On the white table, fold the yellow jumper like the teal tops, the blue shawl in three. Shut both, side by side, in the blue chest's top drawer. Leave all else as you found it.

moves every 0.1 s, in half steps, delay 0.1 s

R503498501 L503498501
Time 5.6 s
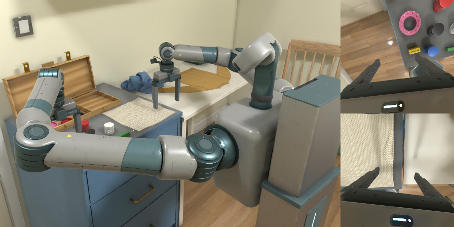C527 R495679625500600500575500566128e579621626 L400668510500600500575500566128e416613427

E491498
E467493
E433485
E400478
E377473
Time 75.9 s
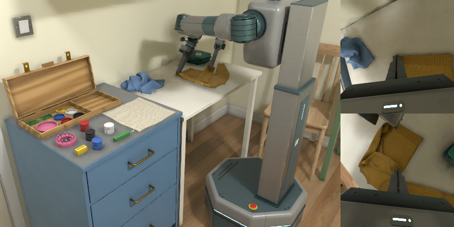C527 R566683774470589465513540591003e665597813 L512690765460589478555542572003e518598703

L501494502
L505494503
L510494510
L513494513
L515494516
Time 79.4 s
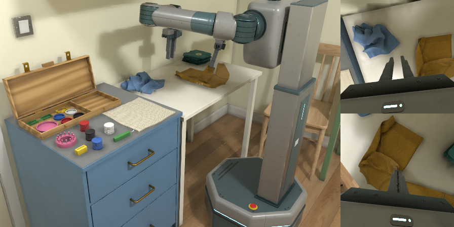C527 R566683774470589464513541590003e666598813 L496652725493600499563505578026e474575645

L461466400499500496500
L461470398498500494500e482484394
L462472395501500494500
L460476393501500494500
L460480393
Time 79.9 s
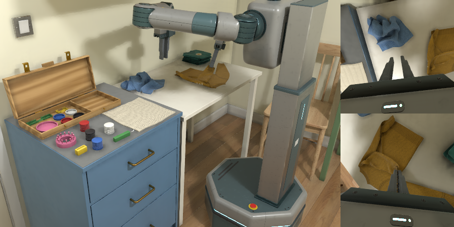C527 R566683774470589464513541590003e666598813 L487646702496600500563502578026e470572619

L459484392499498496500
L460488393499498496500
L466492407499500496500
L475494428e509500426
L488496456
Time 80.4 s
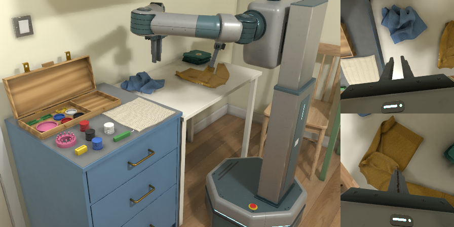C527 R566683774470589465513540591003e666598813 L479644680499600501563500578026e472573595

hold
hold
hold
hold
R500494497500506497500
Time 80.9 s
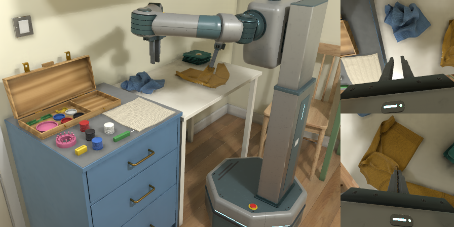C527 R566683774471589465513540591003e665598813 L478643678499600500563501578026e472572593

R499492498499514493500
R496488498498522488500
R492488496499530486500
R491486495499534483500
R489486493499536480500
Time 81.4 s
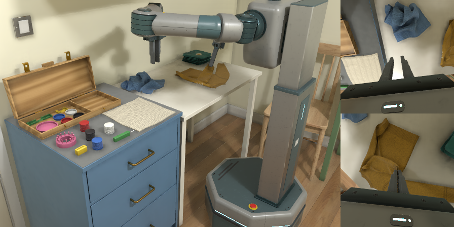C527 R564682774473591469532539586003e662596813 L478643678499600500563501578026e472572593

R489486493498536481500
R488488494498536481500
R486490496499536483500
R486492496501536482500e453490502
R485494494501536482500e453490502
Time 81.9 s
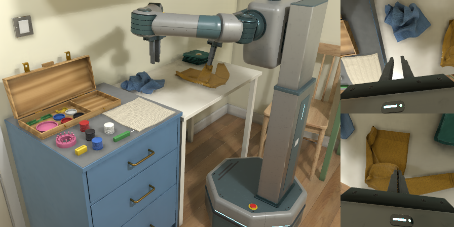C527 R562679773478594474558534574003e657595814 L478643678499600500563501578026e472572593

R482494494502536483500e453488502
R481496492502538486500
R478496492503538487500
R477496490504538486500 L502498499
R477498490504538486500
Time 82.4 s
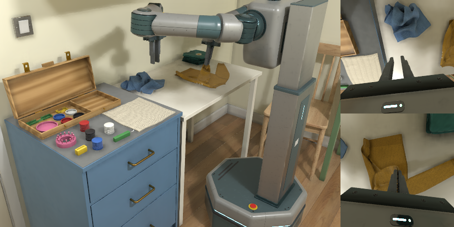C527 R557679771484597482582524552003e645593814 L478643678499600500563501578026e472572593

R474498490506538488500
R473498489504538489500
R470496488503538487500
R470498488503538487500
R468498489504538486500
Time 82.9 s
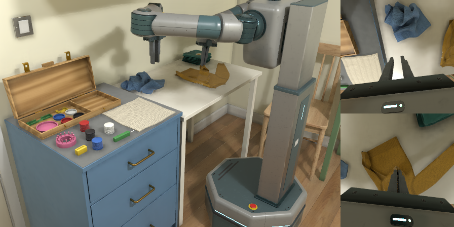C527 R550679769489599489596513526003e632593812 L478644678499600500563501578026e472572593

R470498488506538488500
R467498488505538491500
R467500488505538493500e441494484
R464504488505540493500e442500482
R463506489505540493500e440504479
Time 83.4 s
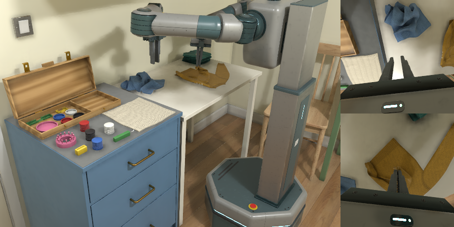C527 R542679767495600495600505496003e619592809 L478644678499600500563501578026e472572593

R462510487505540493500
R460512486506538495500
R462514487506538495500
R462516487506538495500
R463522489503536497500
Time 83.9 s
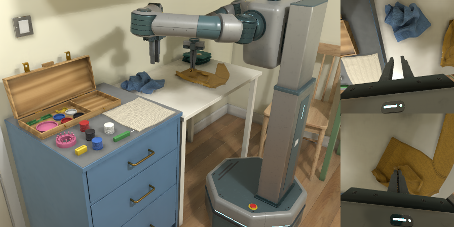C527 R533682764499600500594501467003e606595804 L478644678499600500563501578026e472572593

R464528490502532499500
R471528493500526500500
R478524495500520500500
R489512496500512503500
R496506498
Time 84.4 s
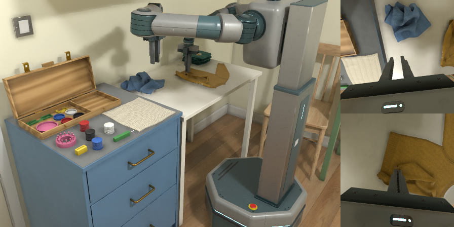C527 R526688762500600500586500449003e600599800 L478644678499600500563500578026e472572593

hold
hold
R503498500
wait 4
R504498502
hold
hold
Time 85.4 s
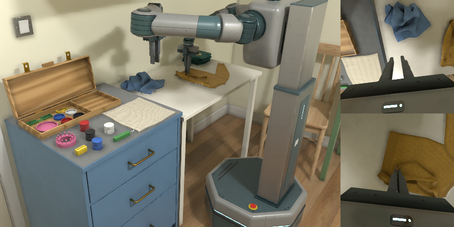C527 R526688762499600500586501449003e601599800 L478644678499600500563500578026e472572593

hold
R500498500
R498500501
R497502503499502498500
R497504505
R495504507
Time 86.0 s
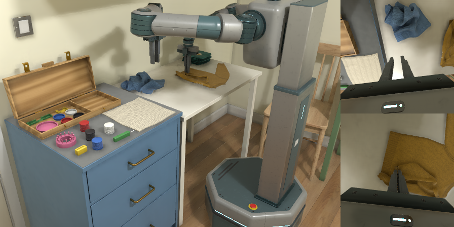C527 R526688763500600500586500448003e600600800 L478644678499600500563500578026e472572593

R495506507
R495508507
R497510505
R498510504
R500512503
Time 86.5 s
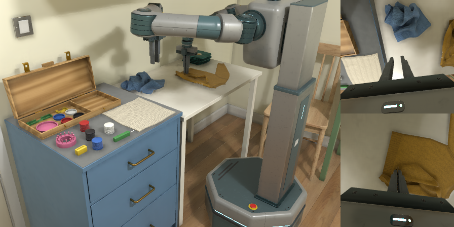C527 R525691764500600499586499448003e599601799 L478644678499600500563500578026e472572593

R501512502
R500514500
R503498500
hold
R503496500
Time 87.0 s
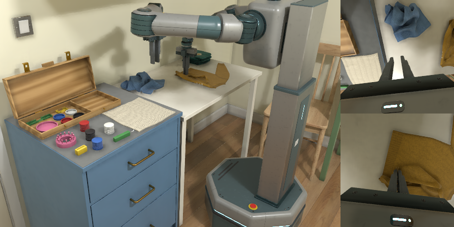C527 R524692764500600500585500448003e599602799 L478643678499600500563500578026e472572593

hold
hold
hold
R498498501502498499510
R494498505502498499529
R489498509
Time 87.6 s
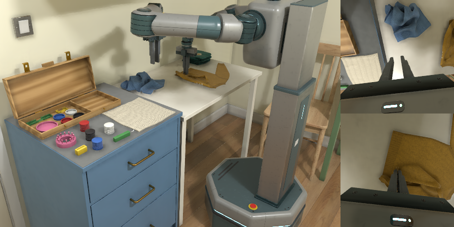C527 R524691765501600500586499449027e598601798 L478644678499600500563500578026e472572593

R486496511501500502500
R491486508
R495474504
R500468500500496500500
R503466500500494500500
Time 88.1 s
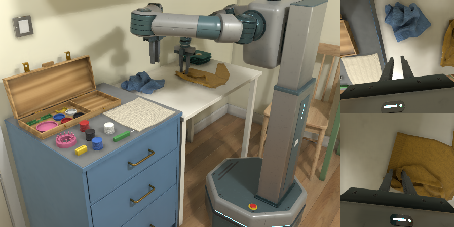C527 R522690766500600501586500449032e597600798 L478644678499600500563500578026e472572593

R506468501500490500500
R504470502500488500500
R505470503500488500500
R507470502500488500500
R508470504500488500500
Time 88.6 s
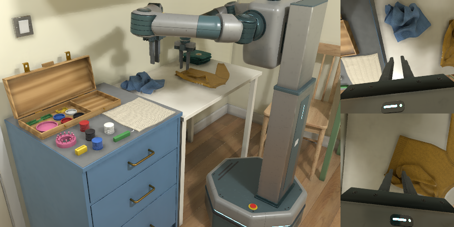C527 R522682767500600501590500456032e598596799 L478644678499600500563500578026e472572593

R508470504500486500500
R508468504500486500500
R509470505500488500500
R508474504500490500500
R508480504500492500500
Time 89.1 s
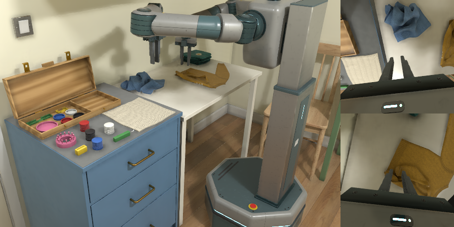C527 R523676767500600501594500465032e600592801 L478644678499600500563500578026e472572593

hold
hold
hold
R513492507500506500500
R530488515500514500500
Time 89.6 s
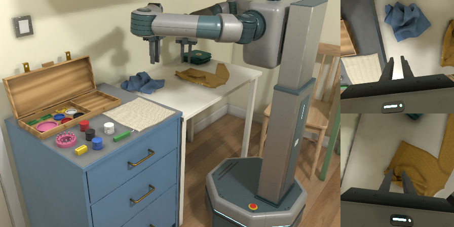C527 R524674768500600501594500467032e601591801 L478644678499600500563500578026e472572593

R550482527500526500500
R564480535498532501500
R572480542498536501500
R574484544499538498500
R572488545499538498500e573490526
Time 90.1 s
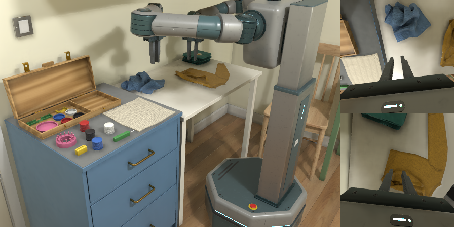C527 R537670776500600500584501446032e615589808 L478643678499600500563500578026e472572593

R569490544499538498497e573490524
R569492545500538500500e573494521
R570494546500538500500e573496518
R569496547499538498500
R567498549499538498500
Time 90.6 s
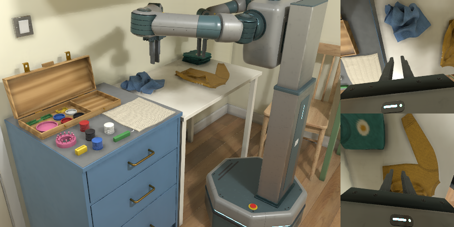C527 R553669786500600500564500423029e633587813 L478644678499600500563500578026e472572593

R566498550500538500500
R566502550500538500500
R564506551500538500500
R564512551500538500500
R565518553502538499500
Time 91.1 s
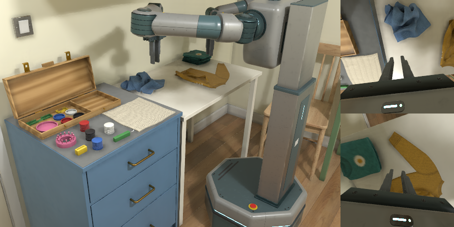C527 R567670798500600499539500408029e650588815 L478643678499600500563500578026e472572593

R564522554502538499500
R562528555502538499500e557504498
R562532555500538500500
R562538555500538500500
R558538553500536500497
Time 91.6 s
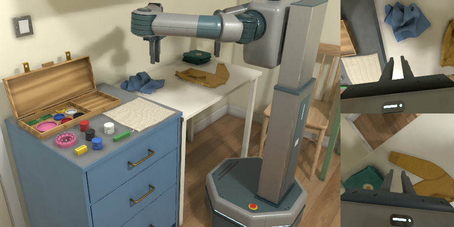C527 R581677810500600500509500400029e664590814 L478644678499600500563501578026e472572593

R549534545500530500500
R538526534500524500500
R523516520
hold
hold
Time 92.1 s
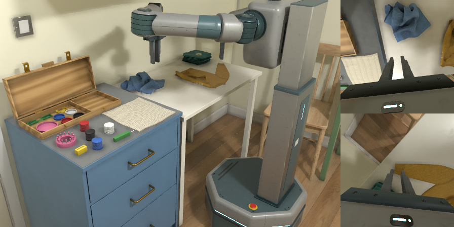C527 R588682818500600499493499400026e670592813 L478643678499600500563501578026e472572593

hold
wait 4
R497498497
hold
hold
hold
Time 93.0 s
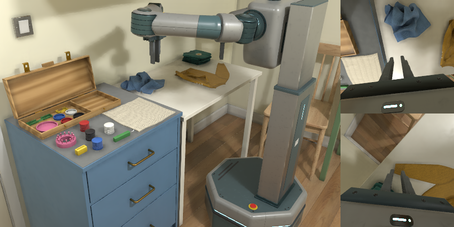C527 R588682818500600499493499400026e670592813 L478643678499600500563501578026e472572593

R501506494
R500514490
R498522488502500499500
R498522488
R498522488
R498520488
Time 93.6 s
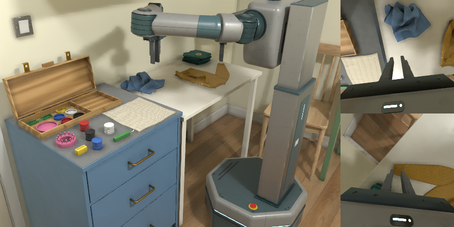C527 R588686816501600500493500400026e668594813 L478643678499600500563501578026e472572593

R501514492
hold
hold
hold
hold
R499502498
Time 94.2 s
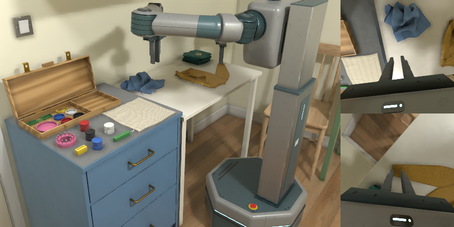C527 R587689815501600500493500400026e668594813 L478643678499600500563501578026e472572593

R500508500501502502500
R500512500
R502512499
R500512497
R500512497
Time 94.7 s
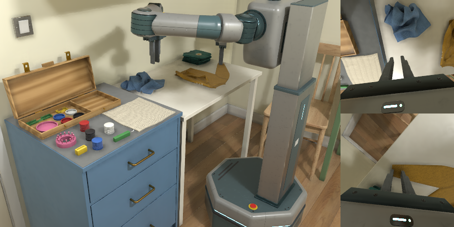C527 R587692815500600500492500400026e668596813 L478643678499600500563501578026e472572593

R502512499
R500512500
R500512500
R502498499
hold
